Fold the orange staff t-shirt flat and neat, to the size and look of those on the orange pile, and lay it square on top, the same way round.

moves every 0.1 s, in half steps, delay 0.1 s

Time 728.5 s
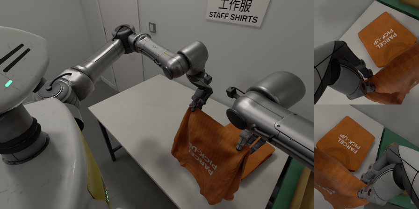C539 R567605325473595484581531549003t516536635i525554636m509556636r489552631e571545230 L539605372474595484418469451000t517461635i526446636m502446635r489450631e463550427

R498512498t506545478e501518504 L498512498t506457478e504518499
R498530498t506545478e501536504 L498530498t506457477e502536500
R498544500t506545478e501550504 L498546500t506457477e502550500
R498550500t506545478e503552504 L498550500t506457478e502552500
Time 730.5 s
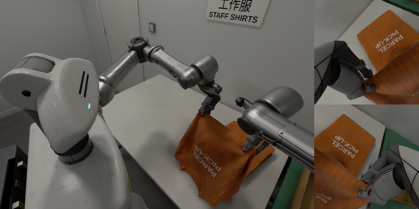C539 R583620335473595484581531549003t516536635i525554636m509556636r489552631e585560239 L555620381474595484418469451000t517461635i526446636m502446635r489450631e477565436

Rt506545478 Lt506457478 B548500500
Rt506545478 Lt506457477 B545500500
Rt506545478 Lt506457477 B539500499
Rt506545478 Lt506457477 B531500499
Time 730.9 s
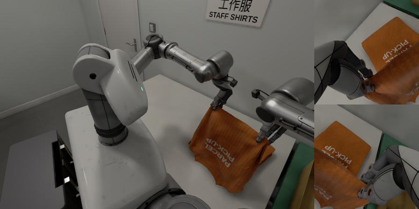C539 R600620345473595484581531549003t516536635i525554636m509556636r489552631e602559249 L571620391474595484418469451000t517461635i526446636m502446635r489450631e494564446

Rt506545478 Lt506457478 B521500500
Rt506545478 Lt506457478 B511500501
Rt506545478 Lt506457478
Rt506545478 Lt506457477
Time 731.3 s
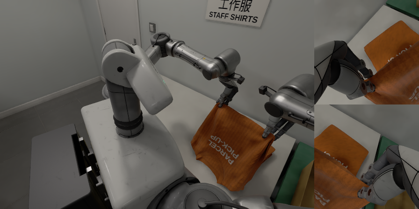C539 R606620349473595484581531549003t516536635i525554636m509556636r489552631e610559254 L578620395474595484418469451000t517461635i526446636m502446635r489450631e502564451

Rt506545478 Lt506457477
Rt506545478 Lt506457477
Rt506545478 Lt506457478
Rt506545478 Lt506457478
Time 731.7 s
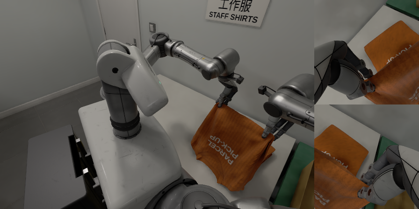C539 R606619348473595484581531549003t516536635i525554636m509556636r489551631e610559254 L577619395474595484418469451000t517461635i526446636m502446635r489450631e502564451

Rt506545478 Lt506457478
Rt506545478 Lt506457477
Rt506545478 Lt506457477
Rt506545478 Lt506457477
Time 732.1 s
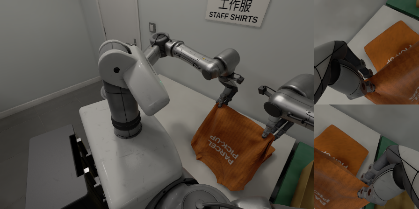C539 R606619348473595484581531549003t516536635i525554636m509556636r489551631e610559254 L577619395474595484418469451000t517461635i526446636m502446635r489450631e502564451

Rt506545478 Lt506457478
Rt506545478 Lt506457478
Rt506545478 Lt506457477
Rt506545478 Lt506457477
R500504500t506545478 L500504500t506457477
